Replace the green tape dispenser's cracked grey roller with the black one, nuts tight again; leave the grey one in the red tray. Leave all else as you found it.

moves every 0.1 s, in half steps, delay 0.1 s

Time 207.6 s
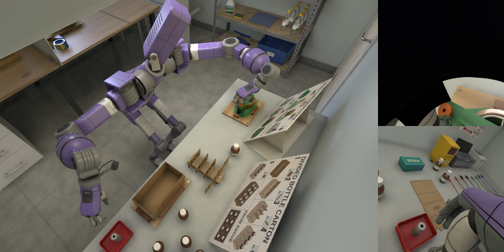C554 R419688296500600500496500400040t515520625i523574625m506574625r490540566e371673367 L567707440501600501589499546026t515473624i524432625m506432625r489457556e555666512

L500498500498380502500r501503507
Re500502500 L498500500498384500500r500501506e475490597
L498498500498392500500
L498498498496396499500r500499503
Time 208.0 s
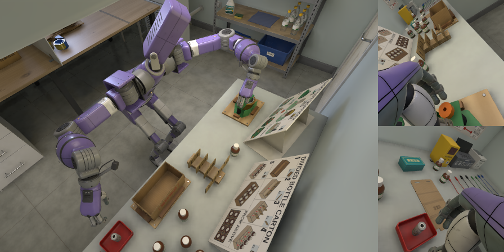C554 R419688296500600500496500400040t515520625i523574625m506574625r490540566e371673368 L567707440500600501525498597032t515477624i524430625m506429625r490461564e550664532

L498500498498402500500
L498500500498406500500
L498500498498404500500e503504493
L498500498500394500500e515512464
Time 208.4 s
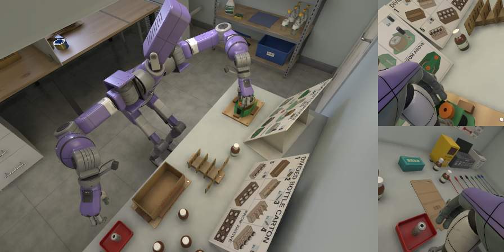C554 R419688296500600500496500400040t515520625i523574625m506574625r490540566e371673367 L567707440500600501456499590032t515477624i524430625m506429625r490460566e549662535

L500500498500388500500
L500498498500382498500
L500498498500382498500e515464399
L500500498500380500500
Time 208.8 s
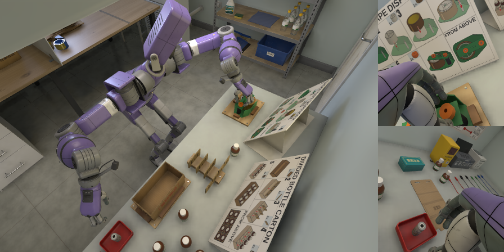C554 R419688296500600500496500400040t515520625i523574625m506574625r490540566e372674367 L567706439500600499405500531032t515477624i524430625m506429625r490460566e553659520

L500500498502382500500e501464388
L498504500504380501500e487448388
L500500500504380501500e475440394
L500498500504380501500e468444402
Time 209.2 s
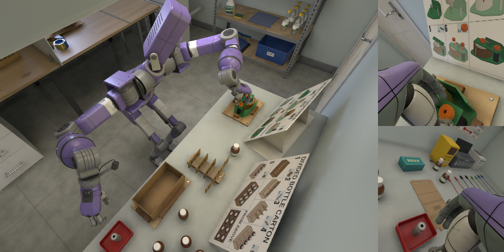C554 R419688296499600500496500400040t515520625i523574625m506574625r490540566e372674367 L567707439500600499414500449032t515477624i524430625m506429625r490460566e551650498

L500498500502382500500e468460412
L500500500500384500500e475484428
L500502500500392500500e484502444
L500512500502420500500e487504461
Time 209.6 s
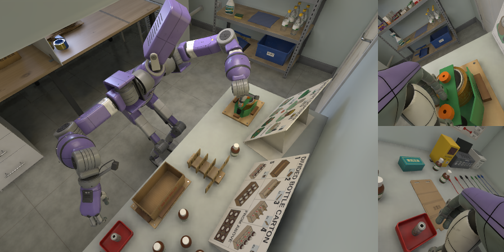C554 R419688296500600500496500400040t515520625i523574625m506574625r490540566e371674367 L568707439500600499482499402032t515477624i524430625m506429625r490460566e546645483

L500518500502456500500e486494475
L500514500500482500500e490492486
hold
hold
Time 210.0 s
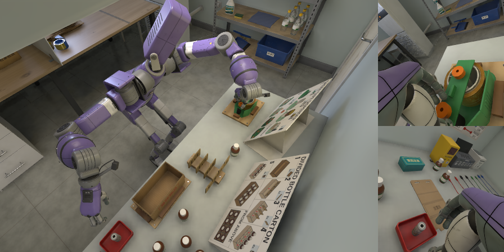C554 R419688296500600500496500400040t515520625i523574625m506574625r490540566e371674367 L568709439500600500512500401032t515477624i524430625m506429625r490460566e544645479

L500500500500502500500t500499500i500499500
L500500500500506500500t500495500i500504500m500505500
L500500500500508500500i500504500
L500498500500506500500t500495500m500505500
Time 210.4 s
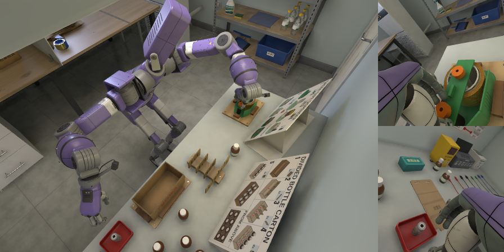C554 R419688296500600500496500400040t515520625i523574625m506574625r490540566e371674367 L568709439500600500509500400028t515474624i524431625m506432625r490460566e544644480

L500500500500506500500t501500500i500504500m500505500
L500500500500516500500t500501500
L500500500500534500500i500504500m501500500
L500500500500570500500t500491498i500501499m500503498r500500499
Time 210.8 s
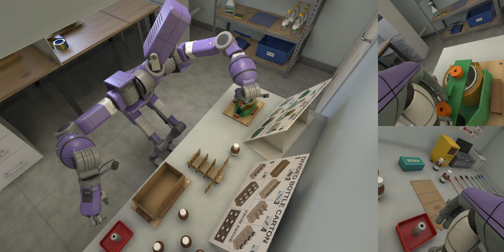C554 R419688296500600500496500400040t515520625i523574625m506574625r490540566e372674367 L568709439500600500500500400023t515474625i524436625m506436626r490460566e544643481

L500500500500602500500t501484496i499504498m500506497r500500497e500468545
L502502500498616500500t501483496e514486568
L500500500500618500500t501484495i499507498m499506498r500500497e528514589
L500500500500620500500t501482495i499510498m499507498r500500497e534536600
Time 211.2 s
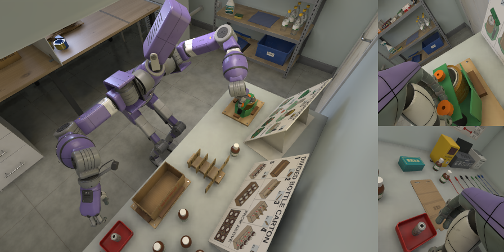C554 R419688295500600500496500400040t515520625i523574625m506574625r490540566e371673367 L567709439500600500434500425019t516471624i523435625m506438624r490460563e547641494

L500500500500620500500t501480493i499512497m499508497e532552610
L498500500498618502500t502478492i499513496m500509496r500500497e525562617
L500500500498618502500t502475491i498515495m500509496
L500500500498618500500t502476491r500499497
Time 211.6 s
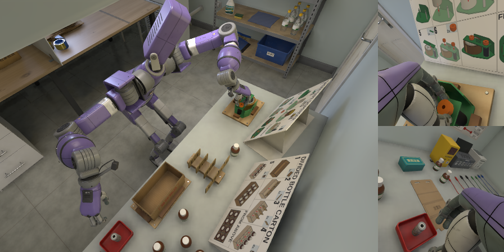C554 R419688296500600500496500400040t515520625i523574625m506574625r490540566e371673367 L567709439500600500400500501017t516469624i524435625m506439624r490460560e551652517

L498500500500622500500e492560604
L498500502500616500500r500499498
L500500502500604502500
L498500500500600502500r500499499
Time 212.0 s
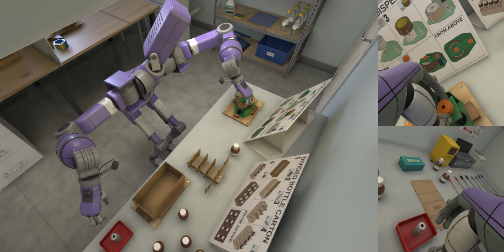C554 R419688296500600500496500400040t515520625i523574625m506574625r490540566e371674367 L567709439501600501435500576017t515469624i524435625m505439624r490458557e549662534

L498500500500596502500e498514512
L498502502500596502500
L500502502499596504500e512510472
L500502502502598502500
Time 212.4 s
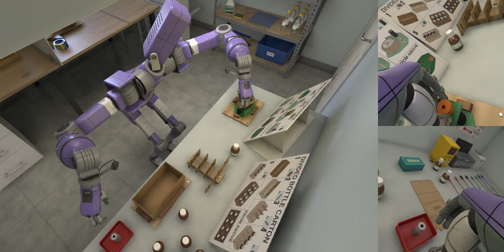C554 R419688296500600500496500400040t515520625i523574625m506574625r490540566e371673368 L567709439501600500498500600016t515469624i524434625m505439624r490458556e550665533

L500502502502604502500
L498502500502612502500e523506409
L500502500500620500500
L500502500500620500500
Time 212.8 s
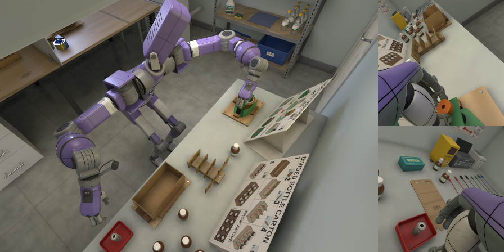C554 R419689296500600500496500400040t515520625i523574625m506574625r490540566e371673367 L567709439500600500568500574016t515469624i523435625m505439624r490458556e554667517

L500502502502622500500e504500374
L502502502502622498500
L502500502502590498500
L501502504502542498500t503478491i498516494m500510495r500499499
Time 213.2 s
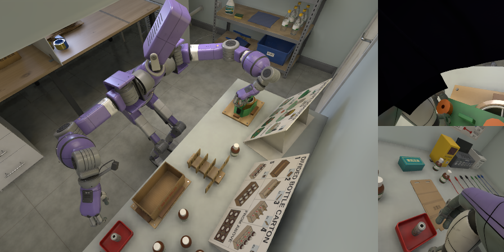C554 R419689295500600500496500400040t515520625i523574625m506574625r490540566e371674367 L567709438500600499600500496017t514469624i523435625m505439624r490458556e554667494

Lt503481493i498514495m500508496
Lt503479492i498515495m500509496
Lt504477492
L503502505502496498500t502489497i499507498m500504498
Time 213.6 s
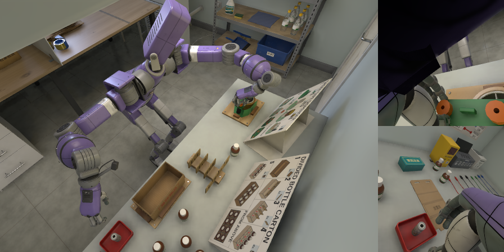C554 R419688295500600500496500400040t515520625i523574625m506574625r490540566e371674367 L567709439500600500599500486017t513469624i523436625m505439624r490457556e554667492

L503500505502492498500t501500500i500499500m500500501
L503494505500482500500t500501500m500499500
L504484503500470500500t501501500i500498500m500499500e501488529
L502482502500442498500t501502500i500498500m500498499e506488552
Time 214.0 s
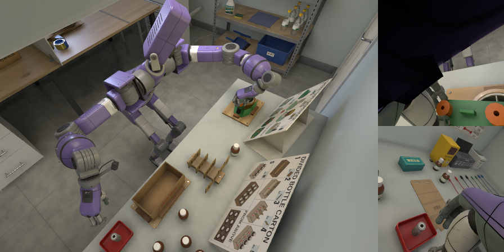C554 R419688295500600500496500400040t515520625i523574625m506574625r490540566e371673367 L567709439499600500600501495021t513472624i524434625m505437625r490457556e554667495

L500486502500410498500t501503500i500497500m500498499e505492593
L500494502498386500500t501505500i500496500m501495500r500502504e501496620
L500496502498382500500i500498500m501494501r500501505
L498498500498380502500r500501505
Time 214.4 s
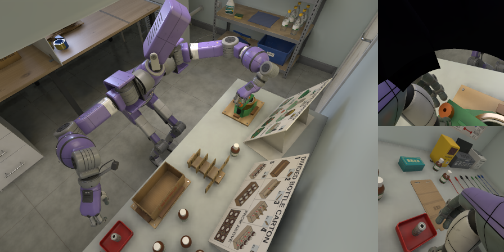C554 R419688296500600500496500400040t515520625i523574625m506574625r490540566e371673368 L568707439501600501583499556029t514475624i524430625m506433624r490458558e554665515

L498496498498380502500r500501506
L498498500498384502500m500499501e473484590
L498498500496392499500r500501504
L496498497496398499500
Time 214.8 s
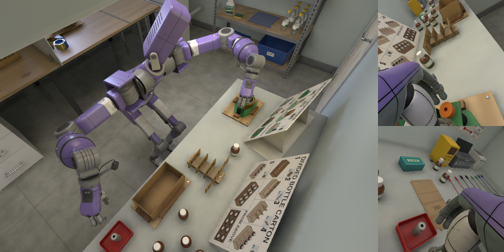C554 R419688296500600500496500400040t515520625i523574625m506574625r490540566e371673367 L568707440500600502515498599032t514477624i524430625m506429625r490459564e550663533

L496496497496402499500
L496498499498406500500e499502504
L498498498498402500500e510514478
L498500498498394500500
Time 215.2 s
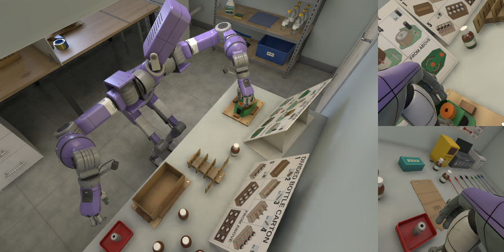C554 R419688296500600500496500400040t515520625i523574625m506574625r490540566e372674367 L567706439499600501447499585032t514477624i524430625m506429626r490460566e549663534

L498500498498388500500
L499498496500384498500
L498500498502384498500e514466395
L500500498502380500500
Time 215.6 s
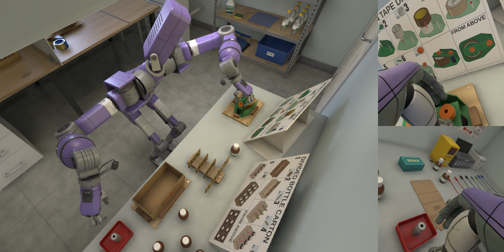C554 R419688296500600500496500400040t515520625i523574625m506574625r490540566e372674367 L567706439499600499402500521032t514477624i524430625m506429626r490460566e553659517

L500498498502380500500e495458389
L498502500502382500500e482446393
L498498500502382498500e470438401
L498498502502380500500e468452410
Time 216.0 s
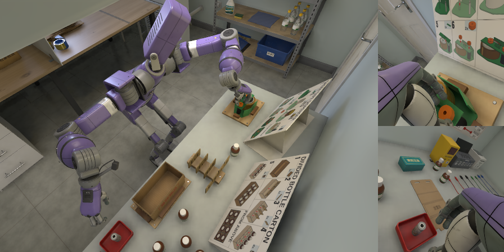C554 R419688296500600500496500400040t515520625i523574625m506574625r490540566e371673367 L568707439500600499420499440032t514477624i524430625m506429626r490460566e550649496

L500500500502382500500e468468421
L500500500502382500500e477490430
L500508500502406500500e487506451
L500518500500440500500e490502470
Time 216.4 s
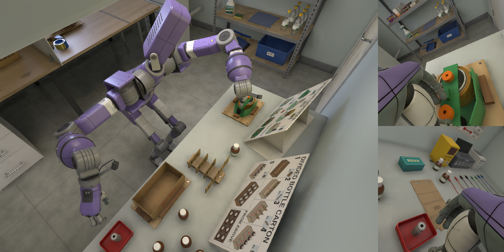C554 R419688296500600500496500400040t515520625i523574625m506574625r490540566e371673367 L567706439500600500492500400032t514477624i524430625m506429626r490460566e545646482

L500518500500472500500e491496484
Le493494493
hold
hold
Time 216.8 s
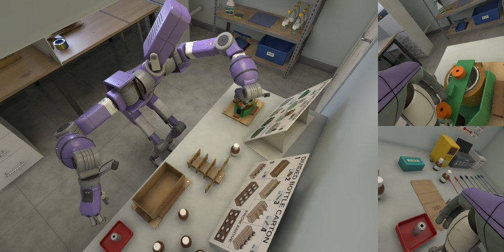C554 R419688296500600500496500400040t515520625i523574625m506574625r490540566e372674367 L567709439500600500511500401032t514477624i524430625m506429626r490460566e544645479

Lt501501501i500499501m500501500
L502500500500504500500t501496501i500503501m500505500
L502500500500508500500i500504500m500505500
Lt500494500i500506500m500506500
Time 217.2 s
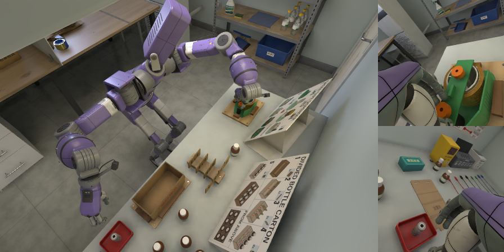C554 R419688296500600500496500400040t515520625i523574625m506574625r490540566e372674367 L568709439500600500508500400027t515474625i523432626m506433626r490460566e544645480

L500500500498506500500t500494500i500506500m500505500
L500500500500516500500t500492498i500504499m500504498
L500500500500534500500t501486496i499505498m500506497r500500497
L500502500500568500500t501488496
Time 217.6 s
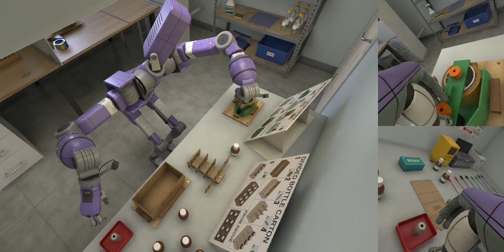C554 R419688296500600500496500400040t515520625i523574625m506574625r490540566e372674367 L568709439500600500496500400020t516471625i523436625m506435625r490459565e544644481

L500500500500602500500t500486495i500505498m500507497r500500497e500468545
L500500500500618500500t500483494i500506498m500508497r500500497e512482567
L500500502500622500500t500480494i499507498m500509497e524506588
L500502502500618500500t500478493i499508498m500511496r500500497e532534600
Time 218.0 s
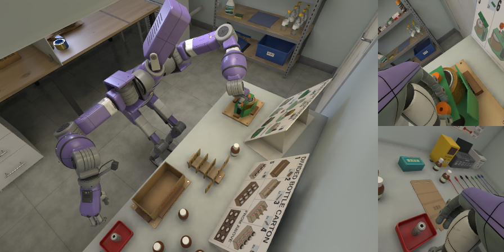C554 R419688295500600500496500400040t515520625i523574625m506574625r490540566e371673367 L567709439500600500426500433018t517471624i524437625m506437625r490459561e546641494

L500500500498618500500t499475491i498510497m500510496r500499497e533554614
L502502500498618502500t499474490i498511496m500510495e527566617
L502500502498620502500m500512495r500499497
L502500502500618500500
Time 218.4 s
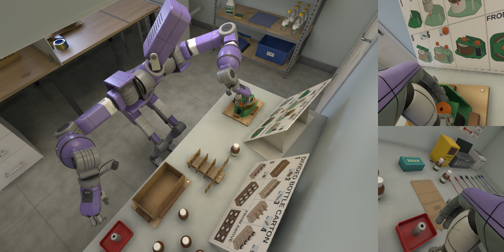C554 R419688296500600500496500400040t515520625i523574625m506574625r490540566e371673367 L567709439499600500401499514018t517470624i523437624m506436625r490458558e551652517

L502500502500616500500
L502500502498612502500t499475490r500499499
L503500505498604502500
L504500503498598502500
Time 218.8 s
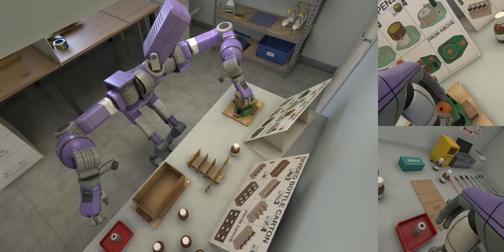C554 R419688296500600500496500400040t515520625i523574625m506574625r490540566e371673367 L567709439500600501442499581018t517469624i523437625m507436625r490457556e549660534

L504502503498594502500e497518516
L504500503500592502500e503506494
L506500501500594502500t498476490m499513494
L504500501499598504500
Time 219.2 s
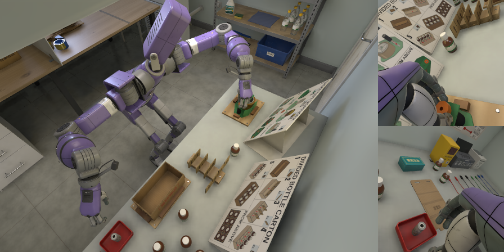C554 R419688296500600500496500400040t515520625i523574625m506574625r490540566e371673367 L567709439501600501506499600018t517469624i523436625m507435625r490457556e550663533

L504502501499604504500e525516433
L504502501502612502500
L502500500502616502500t497477491
L502500500502620502500e513504380
